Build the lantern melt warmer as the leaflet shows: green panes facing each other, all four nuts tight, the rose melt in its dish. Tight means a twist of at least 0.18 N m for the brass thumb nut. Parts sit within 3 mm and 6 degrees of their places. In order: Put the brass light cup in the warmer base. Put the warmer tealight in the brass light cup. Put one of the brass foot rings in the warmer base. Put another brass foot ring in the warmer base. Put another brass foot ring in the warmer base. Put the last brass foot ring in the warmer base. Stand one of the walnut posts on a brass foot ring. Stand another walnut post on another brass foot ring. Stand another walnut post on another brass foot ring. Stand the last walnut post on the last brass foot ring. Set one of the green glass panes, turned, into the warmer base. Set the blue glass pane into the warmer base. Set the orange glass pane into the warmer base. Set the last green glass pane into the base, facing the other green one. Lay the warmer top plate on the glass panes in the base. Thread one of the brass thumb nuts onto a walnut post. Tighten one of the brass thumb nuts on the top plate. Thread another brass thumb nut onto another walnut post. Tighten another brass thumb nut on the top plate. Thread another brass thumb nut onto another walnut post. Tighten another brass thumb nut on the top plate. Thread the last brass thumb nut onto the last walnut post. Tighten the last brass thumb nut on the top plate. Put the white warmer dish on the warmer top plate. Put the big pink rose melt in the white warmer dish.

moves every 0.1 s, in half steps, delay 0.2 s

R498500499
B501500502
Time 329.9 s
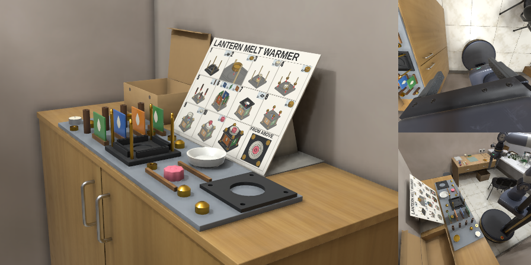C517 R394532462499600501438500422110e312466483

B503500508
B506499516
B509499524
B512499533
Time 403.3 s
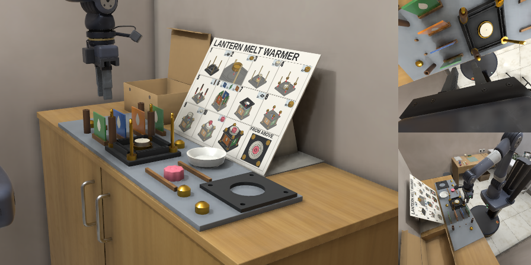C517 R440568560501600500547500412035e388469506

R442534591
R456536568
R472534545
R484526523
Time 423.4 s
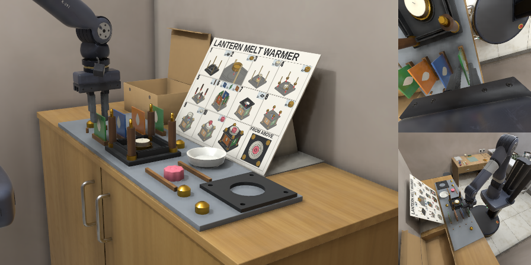C517 R436588565500600500416500446020e395473516

hold
hold
R498498499
hold
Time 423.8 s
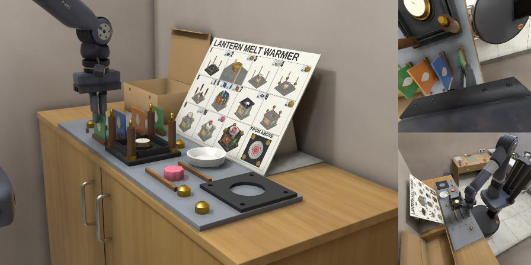C517 R437588565500600500416500446004e395473516

hold
hold
R501478498
R502456496500494500500
R508432492500468500500
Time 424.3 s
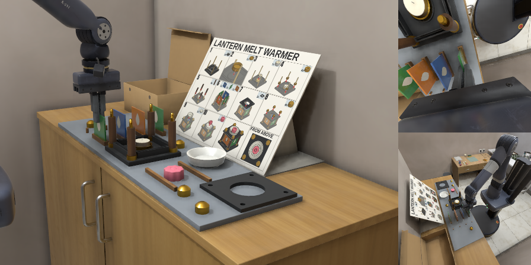C517 R436588565500600500416500446003e395472515

R517416490500436500500
R528418486500416500500
R534430482499406502500
R540442478497402501500
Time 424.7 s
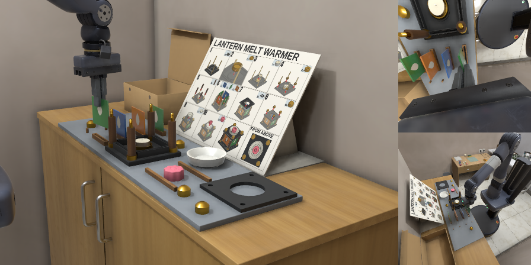C517 R439572564500600501438500422003e390470508

R545448476500402500500
R553454472500404500500
R556464469500410500500
R553478472500428500500
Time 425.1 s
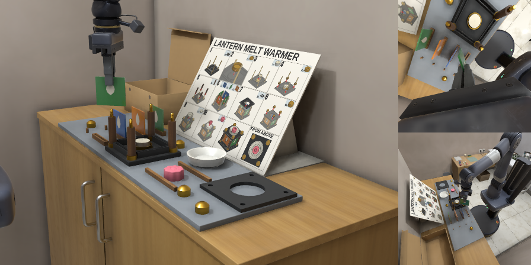C517 R448560559499600501505501400003e391469505

R545490476498450499500
R529502484498470499500
R512510492500486500500
R503508497
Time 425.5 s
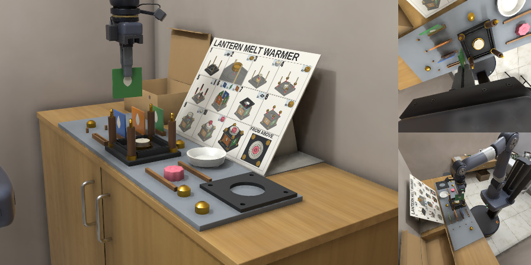C517 R459556554498600500551501414003e395470506

hold
hold
R499520497
R499542497
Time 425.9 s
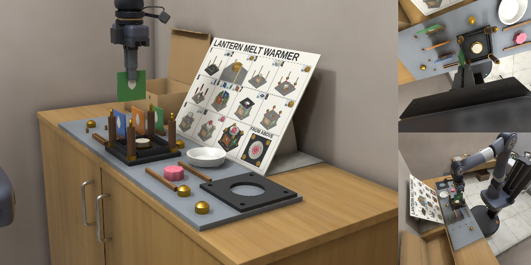C517 R460557554498600500554501416003e396470506

R500562500
R498572499
R498574499
R499568497501500498500
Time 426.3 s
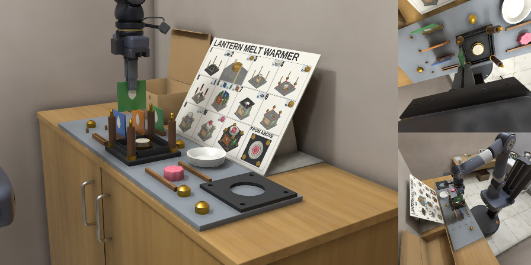C517 R460568554498600500554501416003e399472509

R499548497
R498528499
R498520499
R499522497
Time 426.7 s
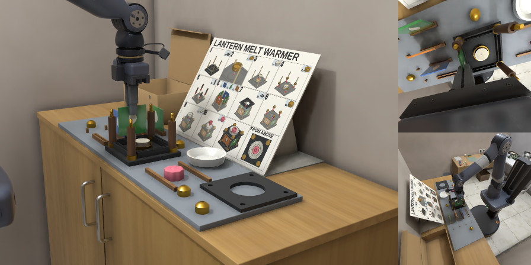C517 R460580553499600500554501416003e403474511

R501516498
R500510500500500500514
R500504500500500500506
hold
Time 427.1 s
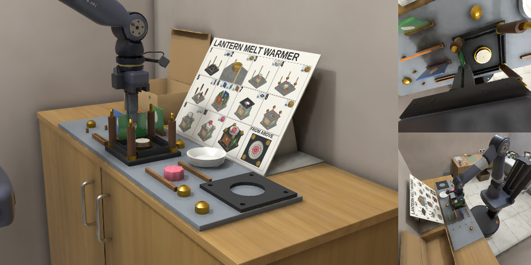C517 R460585553499600500554501416003e405475513

hold
hold
hold
R499500497
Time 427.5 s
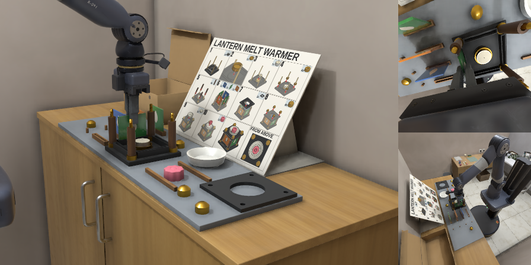C517 R460585554499600500554501416008e405475513

R499494497
R499476497
R498452499500494500500
R497424503500476500500
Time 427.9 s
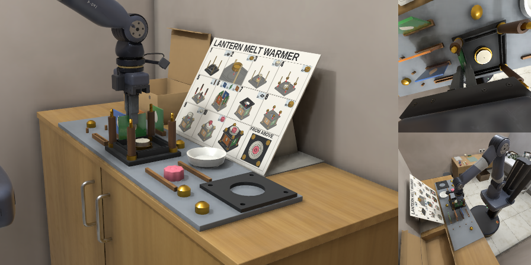C517 R460584553499600500554501416008e404474512

R494412508500458500500
R489430515500444500500
R484454523500434500512
R480474531498432499500
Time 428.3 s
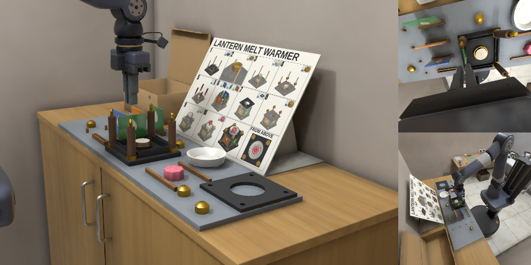C517 R459569555499600500571501430008e398471509

R478488536498430499500
R477504540500424500500
R476516542500414500500
R474530541500410500500
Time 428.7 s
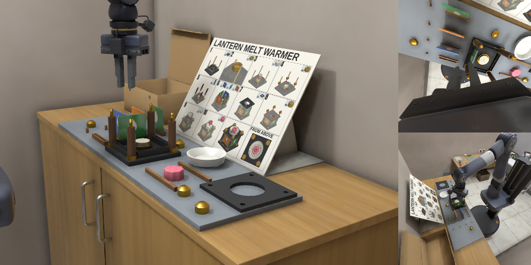C517 R454564562500600499597500475020e396472511

R476540537500414500500
R483542525500432500500
R491538516500452500500
R495530507502472501500
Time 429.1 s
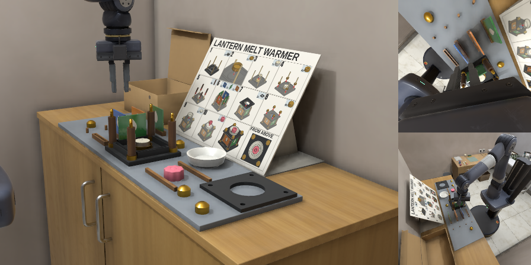C517 R449571571500600499593500538020e398474516

R497520501502486501500
hold
hold
hold
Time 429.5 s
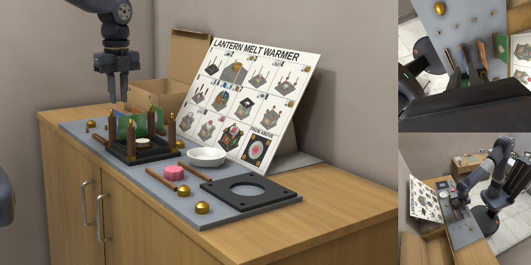C517 R448577573500600500584500555020e399475518

R501500498
R499506497
R499524497
R499540497
R501542498
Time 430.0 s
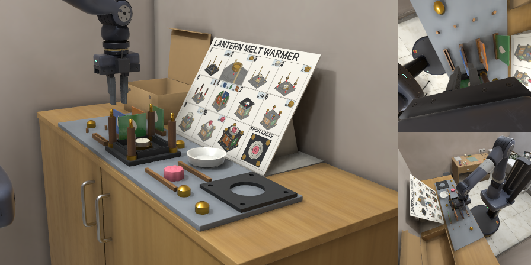C517 R448578573500600500584500554020e399475518

R500536500
R499524497
R499514497
hold
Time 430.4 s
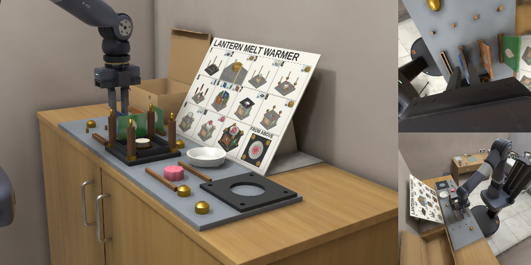C517 R448587573500600500584500554020e403477522

hold
R499498497501500498480
hold
R499498497500500500500
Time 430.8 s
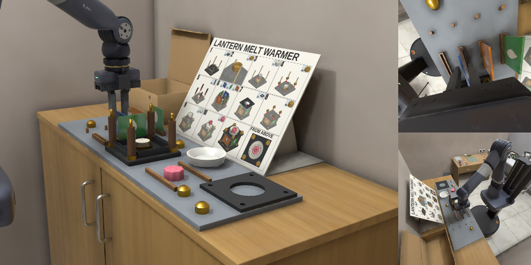C517 R448588573500600500584500554020e403477522

hold
R501500498
hold
hold
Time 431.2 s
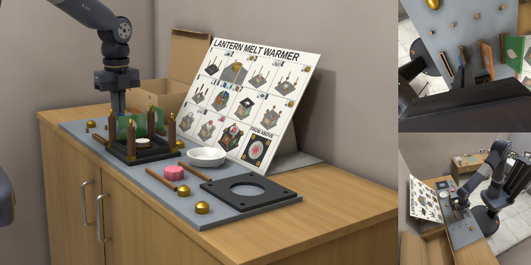C517 R448588573500600500584500554003e403477522

hold
R501478498
R502450496
R511416489
R524392480
R547392461
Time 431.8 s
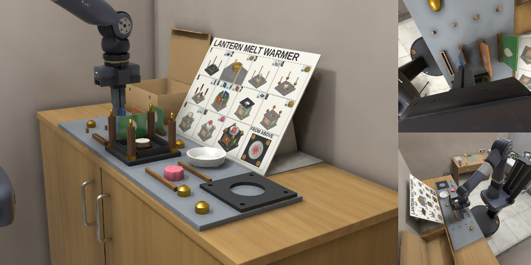C517 R449581572500600500584500554003e400475518

R570408443
R589434429499502502500
R595460425
R581484437
